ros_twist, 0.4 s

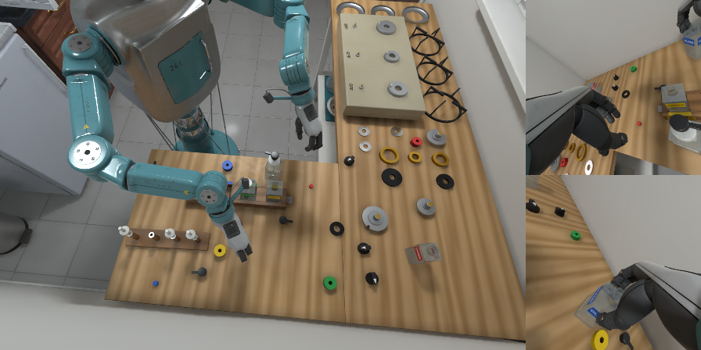R 650 -345 129, 0 0 -100, 88 -48 -1, 46, tips 15 15 124, 24 76 125, 6 76 125. L 629 8 213, 0 0 -100, -96 29 0, 30, tips 15 -24 124, 24 -69 126, 6 -70 126. Base. Camera 786 -422 893, -25 34 -90, 80 61 1

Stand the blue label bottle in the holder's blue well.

right_twist: {linear: {x: -0.116, y: 0.073, z: 0.137}, angular: {x: 0.00, y: -0.01, z: -0.32}}
right_gripper: {position: 0.032}
right_thumb: {thumb_x: 0.000, thumb_y: 0.000, thumb_z: 0.000}
right_index: {index_x: 0.000, index_y: 0.000, index_z: 0.000}
right_middle: {middle_x: 0.000, middle_y: 0.000, middle_z: 0.000}
left_twist: {linear: {x: 0.000, y: 0.000, z: 0.000}, angular: {x: 0.00, y: 0.00, z: 0.00}}
left_gripper: {position: 0.030}
left_thumb: {thumb_x: 0.000, thumb_y: 0.000, thumb_z: 0.000}
left_index: {index_x: 0.000, index_y: 0.000, index_z: 0.000}
left_middle: {middle_x: 0.000, middle_y: 0.000, middle_z: 0.000}
cmd_vel: {linear: {x: 0.000, y: 0.000}, angular: {z: 0.000}}
